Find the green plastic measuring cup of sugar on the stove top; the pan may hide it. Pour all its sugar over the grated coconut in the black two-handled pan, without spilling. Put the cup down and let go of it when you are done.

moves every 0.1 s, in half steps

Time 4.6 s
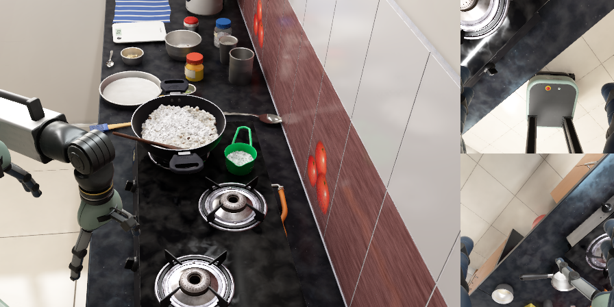C540 R406681422501600500560500580126t500425646i512574647m488574647e384631427 L450712427500600500440500420126t500575645i512426647m488426647e430656442

R500498500 L500498500t500499500i500501500m500501500
L505498510500508500500t500495500i500505500m500505500
L514496526500518500500i500505500m500505500
L530494553501538498500t500495500i500505500m500505500
L548490582501558496500t500496500i500504500m500504500
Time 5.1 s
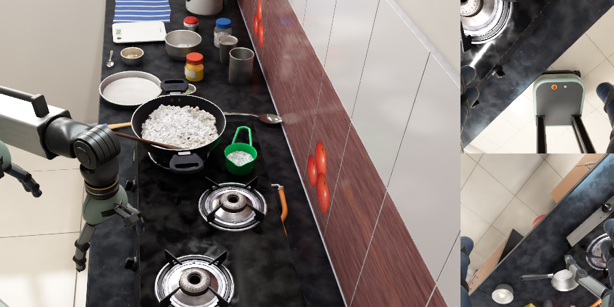C540 R406681422501600500560500580126t500425646i512574647m488574647e384631427 L452711432500600500431500428120t500569646i512432647m488432647e431656445

L564490613503580492500t500496500i500504500m500504500
L577490637504596489500t500497501i500503501m500503501
L585492650506606483500t500486503i500511502m500511502
L589492658510612478500t500496501i500504501m500504501
L590494661515614476500t500489502i500509501m500509501
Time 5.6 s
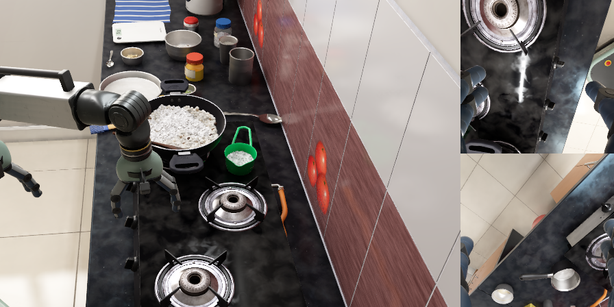C540 R406681422501600500560500580126t500425646i512574647m488574647e384631427 L468710459510599500402510485102t500559648i512441648m488441648e439655466

L590496661518614472500t500507497i500494498m500494498
R498498499 L590498661523614472500t500507498
L588500660526612473500
L588502660533612473500
L588506660536610475500i500499500m500499500
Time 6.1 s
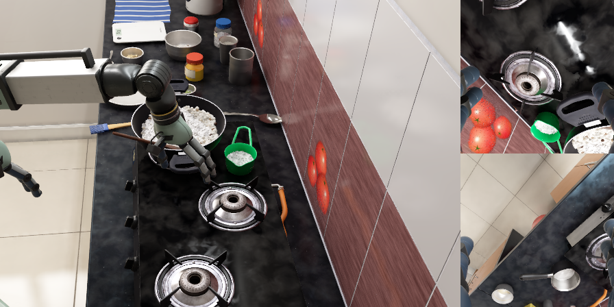C540 R406681422501600500560500580126t500425646i512574647m488574647e384631427 L487710490528596500423523559113t500566646i512435646m488435646e445656493

L590510661538610477500
L590512661541608480500
L588516655541602485500
L585520650540592489500
L581526638534576493500
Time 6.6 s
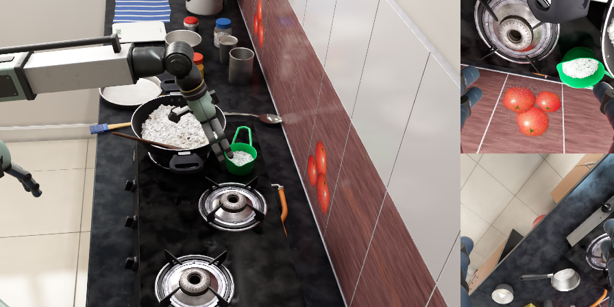C540 R406681422501600500560500580126t500425646i512574647m488574647e384631427 L505713521539592501482507598114t500566646i512435647m488435647e455661518

L574534627527560497500
L564540609520544498500
L551550590513530498500
L536552566
L522548541505508498500
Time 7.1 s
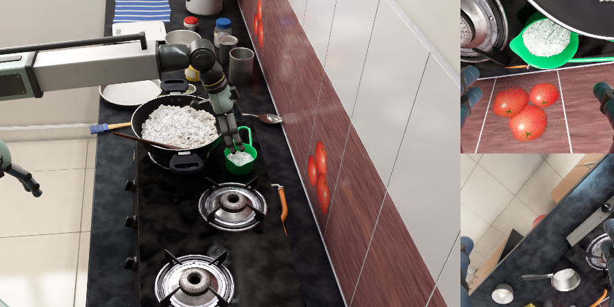C540 R406681422501600500560500580126t500425646i512574647m488574647e384631427 L517723540541591500507496600114t500566646i512435647m488435647e467668536

L510534520
L504518508
hold
hold
hold
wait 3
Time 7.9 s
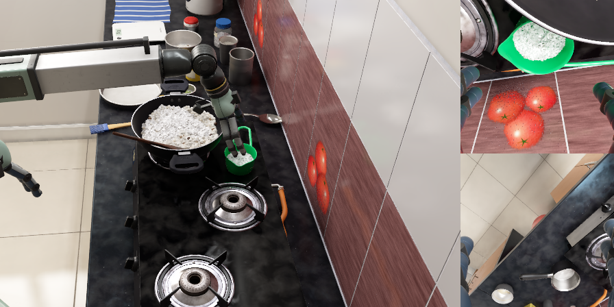C540 R406681422501600500560500580126t500425646i512574647m488574647e384631427 L518726542541591501508495600114t500566646i512435647m488435647e468672538

L497494497
hold
hold
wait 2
L496504501
L490512503
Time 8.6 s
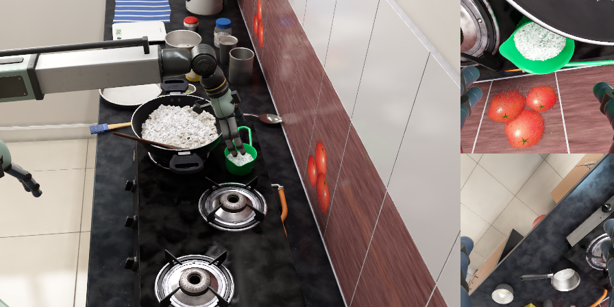C540 R406681422501600500560500580126t500425646i512574647m488574647e384631427 L518726542541591501508495600114t500566646i512435647m488435647e467672538

L487528506499502502500
L487540508
L495552507
L505558504
L514560503
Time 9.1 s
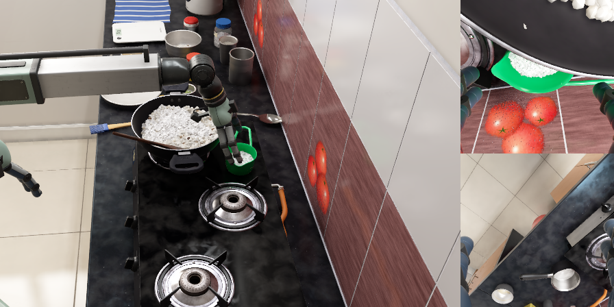C540 R406681422501600500560500580126t500425646i512574647m488574647e384631427 L517735543540591500509496599114t500566646i512435647m488435647e467679540

L519554500
L519548500
L517540500
L513530500
L509520499
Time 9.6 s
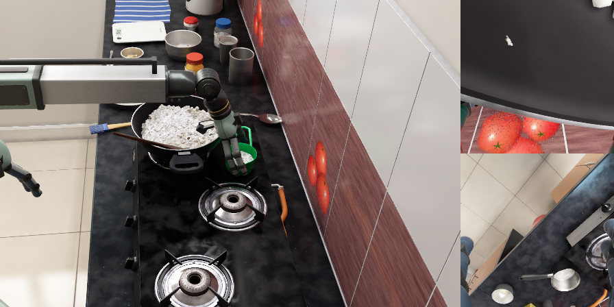C540 R406681422501600500560500580126t500425646i512574647m488574647e384631427 L520744543540591500509496599114t500566646i512435647m488435647e470687540

L504510499
hold
hold
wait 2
Lt500487500i500512500m500512500
hold
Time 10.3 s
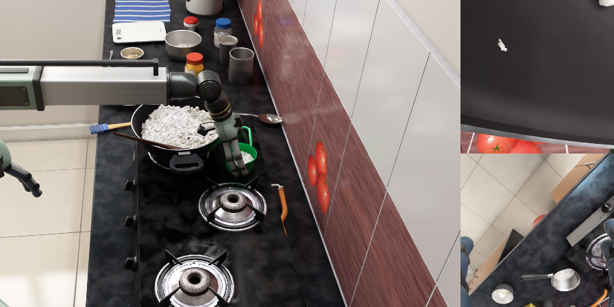C540 R406681422501600500560500580126t500425646i512574647m488574647e384631427 L521745543540591500509496599110t500564646i512437647m488437647e471689540

Li500511500m500512500
Lt500495500i500511500m500511500
Lt500497500i500512500m500512500
Lt500496500i500512500m500511500
Lt500494500i500499500m500505500
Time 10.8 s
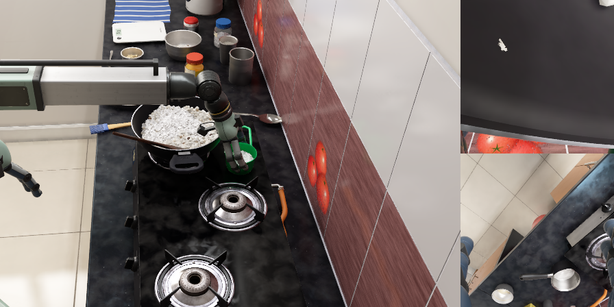C540 R406681422501600500560500580126t500425646i512574647m488574647e384631427 L521745543540591500509496599082t500553646i512453647m488454647e471689540

Lt500502500i500501500m500501500
Lt500497500i500505500m500503500
Lt500492500i500511499m500508499
Lt500487500i500512499m500511499
hold
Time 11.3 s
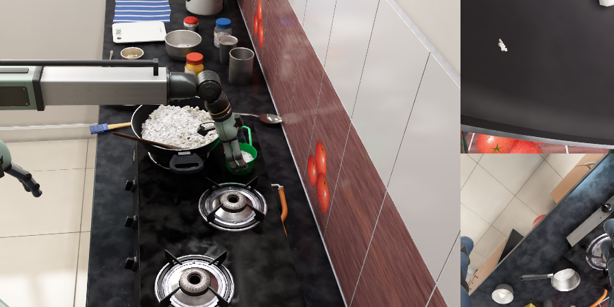C540 R406681422501600500560500580126t500425646i512574647m488574647e384631427 L521746543540591500509496599078t500551645i512455646m488457646e471689540

Lt500485500i500514499m500513499
hold
Li500514499m500513499
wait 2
L499488497
L501478498501500498500
L501460496
L501442496501500496500
